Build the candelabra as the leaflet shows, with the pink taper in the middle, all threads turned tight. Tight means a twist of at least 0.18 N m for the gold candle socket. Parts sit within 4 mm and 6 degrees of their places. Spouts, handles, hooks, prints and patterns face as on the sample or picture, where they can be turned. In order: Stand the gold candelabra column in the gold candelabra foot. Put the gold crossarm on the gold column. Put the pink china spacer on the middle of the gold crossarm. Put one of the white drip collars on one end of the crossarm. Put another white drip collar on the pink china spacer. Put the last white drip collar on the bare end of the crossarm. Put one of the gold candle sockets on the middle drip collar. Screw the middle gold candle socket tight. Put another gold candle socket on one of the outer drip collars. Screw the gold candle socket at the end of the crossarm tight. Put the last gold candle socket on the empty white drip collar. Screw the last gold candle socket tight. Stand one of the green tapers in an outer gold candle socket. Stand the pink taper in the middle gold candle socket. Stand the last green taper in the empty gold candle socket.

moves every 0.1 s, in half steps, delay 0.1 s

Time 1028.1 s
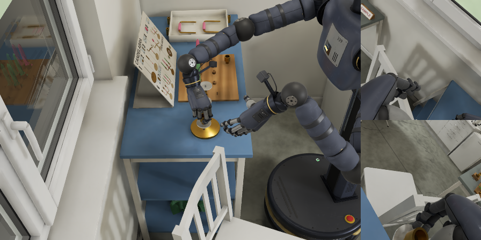C545 R507787533500600501537501407025t515524625i524564626m506564626r490540566l479539559e550738608 L531735486461554574564458565096t515512623i521394624m504394625r487393622l472396602e619754440

R497500503500582500500t502514497i499497499m500497498r500500497l500500498
R501500501500586500500t503515497i499494498m500494497
R501498499497586500500t502512497r500500497l501500497
R501498499497584500500i499493498r500500497e505506528
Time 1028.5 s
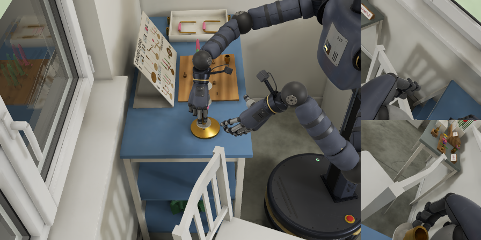C545 R507787534500600501477501403023t515528624i524566625m506566625r490540563l479539557e550741624 L531735487461554574564458565096t515512623i521394624m504394625r487393622l472396602e619754440

R501498499499584499500t503512497l501501498
R501498499500588500500r500500497l500500498
R501498499500592500500
R501498499500600500500r500501497l500500498
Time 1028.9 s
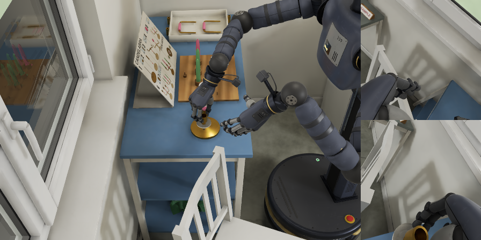C545 R507787534500600500423500436023t515527624i524565625m507566625r490540560l479540555e551742627 L531735487461555574564458565096t515512623i521394624m504394625r487393622l472396602e619754440

R501498499501606499500e500508428
R500498497501610499500t503512497r500501498l500501498
R500498497500608500500t502508499i499496499m500496499
R501498499501596501500t501502500i500499500m500499500r500500501l500500501
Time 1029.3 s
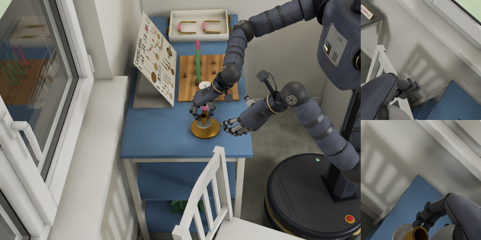C545 R507787534501600499400501508023t515527624i524565625m506565625r490541558l478540553e552745613 L531735487461555574564458565096t515512623i521394624m504394625r487393622l472396602e619754440

R501498499503576500500t500499500i500502500m500501500e514492421
R501500499501542499500t501498500i500503500m500503500
R501500501501514499500t501497500i500504500m500503500
R503500503t501496500i500505500m500504500
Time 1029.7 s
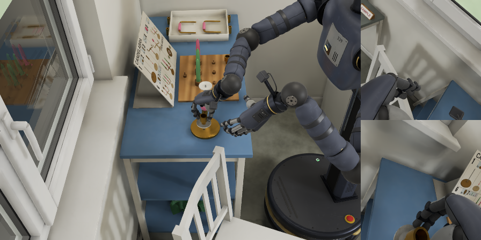C545 R507787533500600499414500550028t515525625i524567625m507568626r490541559l478540554e554745598 L531735486461554574564458565096t515512623i521394624m504394625r487393622l472396602e619754440

Rm500504500r500500502l501499502
Rr500500504l501499504
R500500500
R500500500500480500500r500501503l500500503
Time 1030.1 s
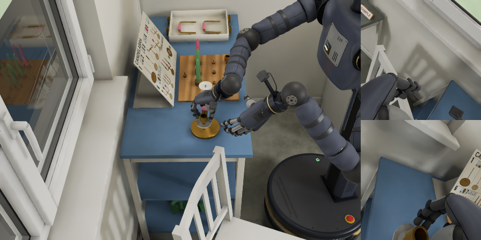C545 R507787533500600500414500551035t515522625i524572625m507572626r490541562l479539557e554745597 L531735487461555574564458565096t515512623i521394624m504394625r487393622l472396602e619754440

R500500500500454500500r500500502
R500500503501426499500r500500502l500500502
R500500503500404500500e486494592
R500500503500394500500r500499501
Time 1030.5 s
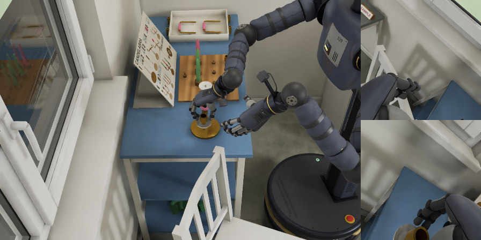C545 R507787533501600501401501512036t515521625i524572625m507573626r490541565l479539559e553745606 L531735487461554574564458565096t515512623i521394624m504394625r487393622l472396602e619754440

R500500503500392500500
R500498500499396499500
R499498499499402499500e496476550
R499498499497410500500
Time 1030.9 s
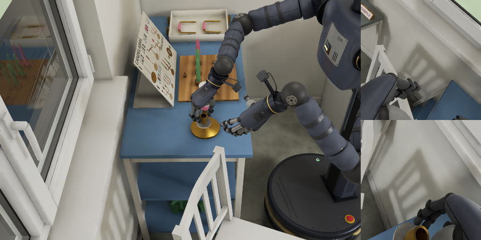C545 R507787534500600502422501438036t515521625i524572625m507573626r490540566l479539560e551743624 L531735487461555574564458565096t515512623i521394624m504394625r487393622l472396602e619754440

R497498500497416500500
R500498500499418499500
R500498500499418499500
R499500499500416500500
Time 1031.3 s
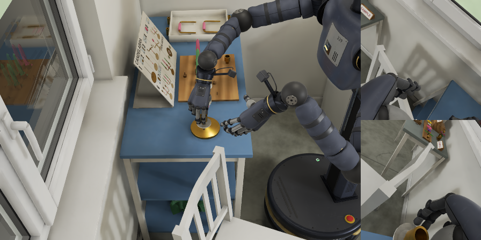C545 R507787534500600501474501403036t515521625i524572625m507573626r490540566l479539560e550740626 L531735487461555574564458565096t515512623i521394624m504394625r487393622l472396602e619754440

R499500499500416500500t500505500i499496500m500495500
R501498499500418500500t500506500i499495500m500494500
R503500500499424501500t500506500m500494500
R503500500499452501500t500506500i500495500m500494500
